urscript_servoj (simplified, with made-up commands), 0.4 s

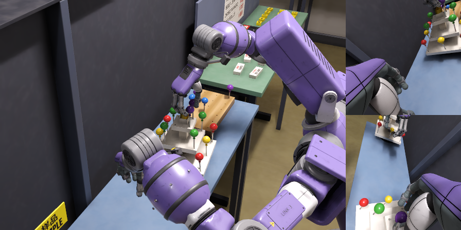R joints 142 25 -77 93 102 -84 13, 493 16 252, -10 -17 -98, 50 85 -19, 31, tips 15 23 124, 24 70 125, 6 69 126, -10 40 66. L joints 142 81 -83 98 109 -79 -20, 489 360 216, 0 0 -100, -77 64 0, 42, tips 15 -18 124, 24 -75 126, 6 -75 126, -10 -41 66. Torso joints 300. Camera 50 1063 980, 36 -75 -55, -90 -44 2
right: servoj([2.4757, 0.4285, -1.3396, 1.6165, 1.7775, -1.4631, 0.2194])
right: rq_move(171)
right: set_thumb([0.015, 0.023, 0.124])
right: set_index([0.024, 0.070, 0.125])
right: set_middle([0.006, 0.069, 0.126])
right: set_ring([-0.010, 0.040, 0.066])
left: servoj([2.4769, 1.4111, -1.4507, 1.7128, 1.9095, -1.3726, -0.3444])
left: rq_move(144)
left: set_thumb([0.015, -0.018, 0.124])
left: set_index([0.024, -0.075, 0.126])
left: set_middle([0.006, -0.075, 0.126])
left: set_ring([-0.010, -0.041, 0.066])
set_torso([0.300])

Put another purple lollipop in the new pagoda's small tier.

right: servoj([2.5233, 0.4858, -1.3310, 1.5338, 1.8037, -1.5155, 0.1581])
right: set_ring([-0.010, 0.040, 0.065])
left: servoj([2.4779, 1.4100, -1.4502, 1.7131, 1.9090, -1.3735, -0.3427])
left: rq_move(143)
left: set_index([0.024, -0.076, 0.126])
left: set_ring([-0.010, -0.041, 0.065])
